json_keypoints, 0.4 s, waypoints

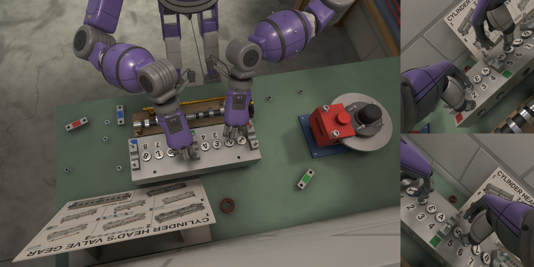R 595 -132 155, 0 0 -100, 98 20 0, 37, tips 15 21 124, 24 73 125, 6 72 126, -10 40 66. L 554 10 140, 0 0 -100, -98 20 0, 37, tips 15 -21 124, 24 -73 125, 6 -72 125, -10 -41 66. Base. Camera 842 -148 868, -35 9 -93, 18 98 3
{"right": {"points": [594.6, -131.8, 274.9, 566.9, -137.2, 154.8, 622.8, -126.0, 155.0], "thumb": [14.8, 20.6, 124.4], "index": [23.7, 73.2, 125.0], "middle": [6.0, 72.1, 125.7], "ring": [-9.9, 40.1, 65.7]}, "left": {"points": [554.4, 10.4, 260.1, 526.7, 16.0, 140.0, 582.1, 4.8, 140.1], "thumb": [15.2, -20.9, 124.2], "index": [23.8, -72.6, 125.3], "middle": [6.2, -72.3, 125.2], "ring": [-9.9, -40.5, 65.6]}, "base": [0.0, 0.0, 0.000]}

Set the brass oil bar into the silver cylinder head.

{"right": {"points": [594.3, -131.7, 274.8, 566.7, -137.2, 154.7, 622.6, -126.0, 154.9], "thumb": [14.8, 20.0, 124.4], "index": [23.8, 73.1, 125.0], "middle": [5.9, 72.2, 125.7], "ring": [-9.9, 40.1, 65.8]}, "left": {"points": [552.9, 10.0, 260.3, 524.8, 15.6, 140.3, 580.8, 4.3, 140.2], "thumb": [15.2, -20.3, 124.4], "index": [23.8, -73.6, 125.3], "middle": [6.1, -72.1, 125.1], "ring": [-9.9, -40.7, 65.6]}, "base": [-0.1, 0.0, 0.000]}
